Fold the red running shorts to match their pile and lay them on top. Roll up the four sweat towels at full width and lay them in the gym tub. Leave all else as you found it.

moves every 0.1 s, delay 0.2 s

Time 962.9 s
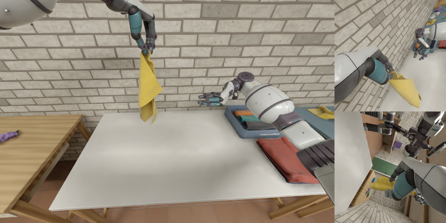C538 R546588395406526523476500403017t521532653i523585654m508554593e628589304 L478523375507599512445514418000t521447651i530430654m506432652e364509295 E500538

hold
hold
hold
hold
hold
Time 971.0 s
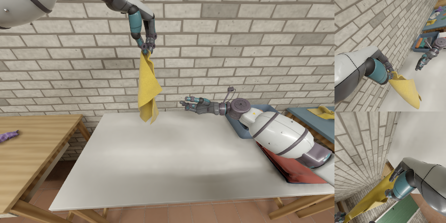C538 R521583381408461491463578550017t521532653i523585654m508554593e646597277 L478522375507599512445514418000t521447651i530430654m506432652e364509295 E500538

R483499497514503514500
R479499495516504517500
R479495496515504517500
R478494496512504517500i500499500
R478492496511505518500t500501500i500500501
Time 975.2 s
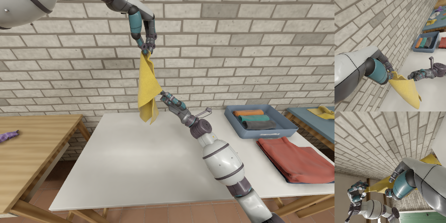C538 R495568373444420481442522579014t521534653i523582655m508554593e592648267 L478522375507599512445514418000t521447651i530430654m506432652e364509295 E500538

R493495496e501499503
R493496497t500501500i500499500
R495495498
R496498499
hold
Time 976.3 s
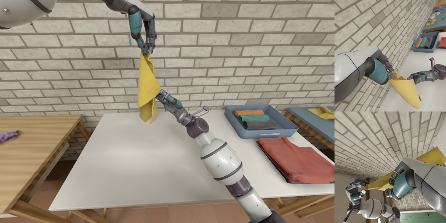C538 R490564370444420481442522579011t522536653i523581655m508554593e593647269 L478522375507599512445514418000t521447651i530430654m506432652e364509295 E500538

Rt500502500i500500501m500500501
Ri500497500m500500501
Rt500503499i500497499m500500499
Rt500501500i500498500m500501500
Rt500504500i501496500m500501500
Ri500497501m500500501
Rt500501500i500498500
Rt500504499i500495499m500499497
Rt499500500i500498500m500500499
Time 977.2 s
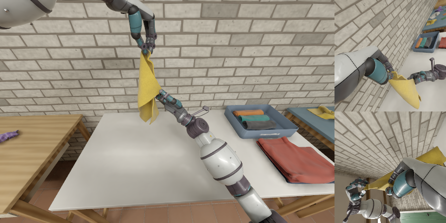C538 R490564370444420481442522579003t522542653i524576655m508555593e593647269 L478522375507599512445514418000t521447651i530430654m506432652e364509295 E500538

Rt500503499i501495499m500500498
Rt500499500i500500501m500500502
Rt500502500i500498500
Rt500501500m500500501
Rt500499501
Rt500501501
Rt500502500i500497499m500500499
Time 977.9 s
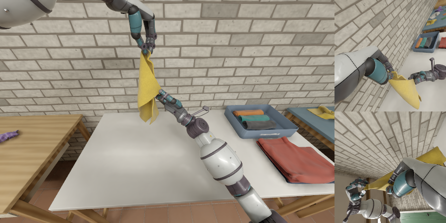C538 R490564370444420481442522579000t521544653i524571655m508554593e593647269 L478522375507599512445514418000t521447651i530430654m506432652e364509295 E500538

Rt500501500i500499500m500500501
Rt500503500i501496501m500500501
Rt499505500
Rt500505500i501494499
Rt500506500i501492498
Ri500496499
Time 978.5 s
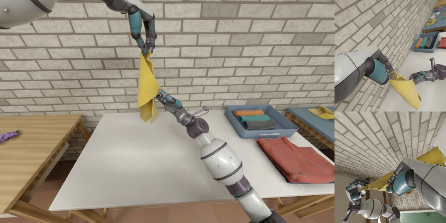C538 R490564370444420481442522579000t521547654i525569656m508554593e593647269 L478522375507599512445514418000t521447651i530430654m506432652e364509295 E500538

Rt501506498i501492498m500500499
Rt501510497i501489497m500499496
Ri502489497
Rm500500496
Rm500500496
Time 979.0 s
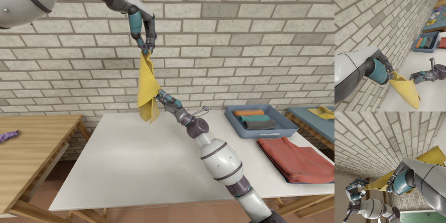C538 R490564370444420481442522579000t521547654i525566656m508554591e593647269 L478522375507599512445514418000t521447651i530430654m506432652e364509295 E500538

Ri501490497m500500496
Rm500500496
Rm500500496
Rm500500496
Rm500501497
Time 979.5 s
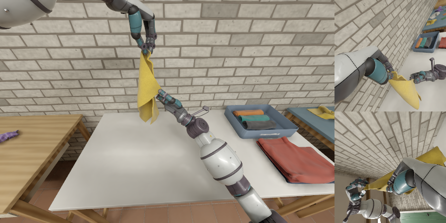C538 R490564370444420481442522579000t521547654i525567656m508554584e593647269 L478522375507599512445514418000t521447651i530430654m506432652e364509295 E500538

hold
R501500500
hold
hold
hold
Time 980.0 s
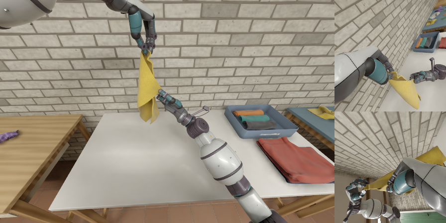C538 R491564370444420481442522579000t521547654i525567656m508555581e593646269 L478522375507599512445514418000t521447651i530430654m506432652e364509295 E500538

hold
hold
hold
hold
hold
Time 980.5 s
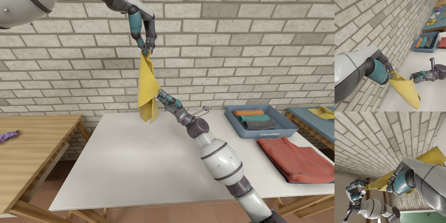C538 R491564370444420481442522579000t521547654i525567656m508555581e593646269 L478522375507599512445514418000t521447651i530430654m506432652e364509295 E500538

hold
Rt501505498i501496499m500500503
Rt501497499i499507501m500500507
Rt501493499i498513501m500498510
Rt501493499i498516500m500500509
Ri498514500
Ri499507499
Ri501498498
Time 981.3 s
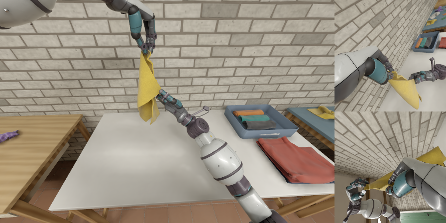C538 R491564370444420481442522579005t521540653i523577657m508554592e593646269 L478522375507599512445514418000t521447651i530430654m506432652e364509295 E500538

hold
hold
Ri500499500
hold
hold
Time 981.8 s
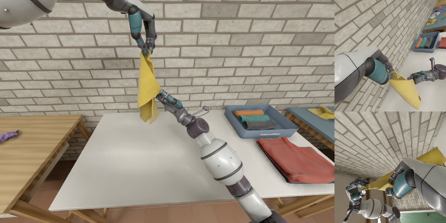C538 R491564370444420481442522579007t522539653i524577654m508555593e593646269 L478522375507599512445514418000t521447651i530430654m506432652e364509295 E500538

hold
hold
R499499499
R498498498
R497498498
R497498498
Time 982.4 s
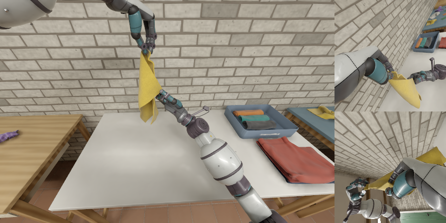C538 R490564370444420481442522579007t522539653i524577655m508555593e593646269 L478522375507599512445514418000t521447651i530430654m506432652e364509295 E500538

hold
hold
hold
hold
hold
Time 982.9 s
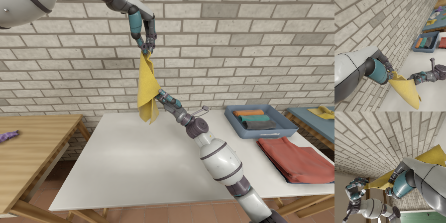C538 R489563369444420481442522579007t522539653i524577655m508555593e593646269 L478522375507599512445514418000t521447651i530430654m506432652e364509295 E500538

hold
R499499500
R498498500t500501500i500499500
R499498500t499500500i499500500
Rt500504499i500496499m500500498
Rt500501500i500499500m500499500
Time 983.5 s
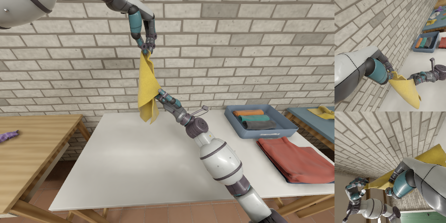C538 R489563369444420481442522579006t521539653i524576655m509555593e593646270 L478522375507599512445514418000t521447651i530430654m506432652e364509295 E500538

hold
Rt500502500i500498500m500500499
Rt500500501i500499500m500501500
Rt500499500
Rt500503499i500497499m500500499
Rt500502500i500500501m500500501
Rt500503500i500499500m500499500
Rt500499501i500501501m500500501
Rt500502500i501497500
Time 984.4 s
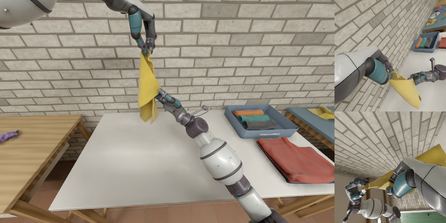C538 R489563369444420481442522579001t522543653i524573655m509555592e593646270 L478522375507599512445514418000t521447651i530430654m506432652e364509295 E500538

Ri500498499
Rt500506498i501493498m500500497
Rt499500500i499500500m500499500
Rt500502500i500498500m500500499
Rt500504499i500496499m500500497
Ri501495499m500500496
Rt501505499m500500496
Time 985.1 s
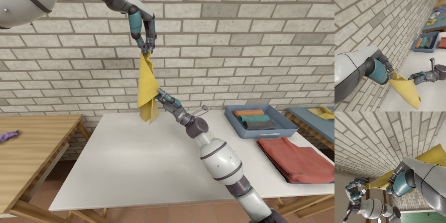C538 R489563369444420481442522579000t521545653i524570655m509554592e593646270 L478522375507599512445514418000t521447651i530430654m506432652e364509295 E500538

Rm500500496
Rt500505499m500500496
Ri500495499m500500496
Rt500505498m500500496
Rt500506498m500501497
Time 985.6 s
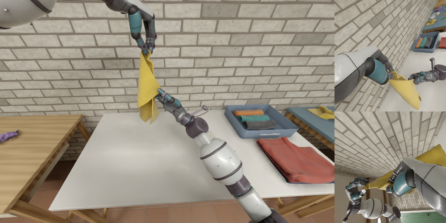C538 R489563369444420481442522579000t522546653i525569655m509554585e593646270 L478522375507599512445514418000t521447651i530430654m506432652e364509295 E500538

Ri501495498
Ri501495498
hold
hold
hold
hold
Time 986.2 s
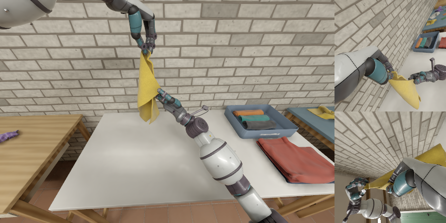C538 R489563369444420481442522579000t521546653i525569655m509555581e593646270 L478522375507599512445514418000t521447651i530430654m506432652e364509295 E500538

hold
hold
hold
hold
hold
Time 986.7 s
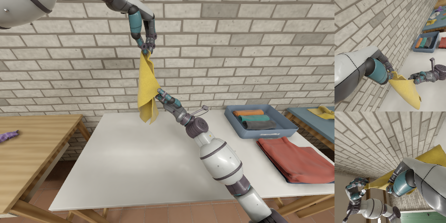C538 R489563369444420481442522579000t521546653i525569655m509555581e593646270 L478522375507599512445514418000t521447651i530430654m506432652e364509295 E500538

hold
hold
hold
hold
hold
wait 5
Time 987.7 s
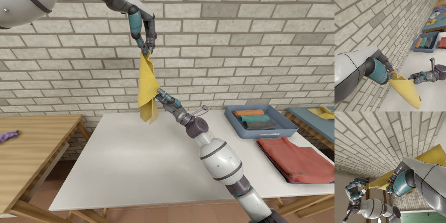C538 R489563369444420481442522579000t521546653i525569655m509555581e593646270 L478522375507599512445514418000t521447651i530430654m506432652e364509295 E500538

hold
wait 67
R505495500500499494500 L497501500
R510490500499498489500 L494503501501501500500
R513488500498497487500 L494503501
R513490499497497486500 L494505501500501499500
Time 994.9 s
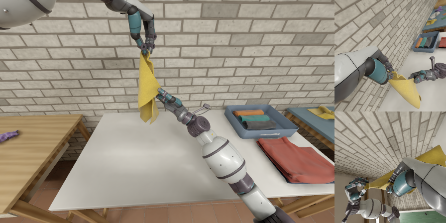C538 R490561369440423480443525578000t521546653i525569655m509555581e597644271 L477523375507599512445514418000t521447651i530430654m506432652e364509295 E500538

R512489500497498486500 L493505501
R511488500497499486500 L493505501
R510489500497499486500t501506499 L493504501500501500500
R510488500497499486500 L493504501
R509489500497500487500e538436511 L494505501501501499500
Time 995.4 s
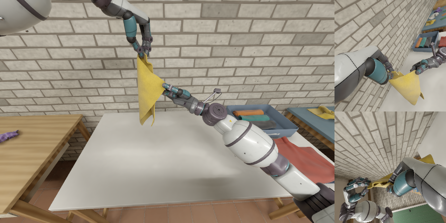C538 R496556369423438481448542574000t521546653i525569655m509555581e626618281 L473525376508599512444515419000t521447651i530430654m506432652e361512293 E500538

R509489499498500487500 L494506501501501499500
R508489500498501487500 L495506501
R507489500498501487500 L496507500500501499500
R507488500498501487500 L497507500501502499500
R506488500498501486500 L498507500
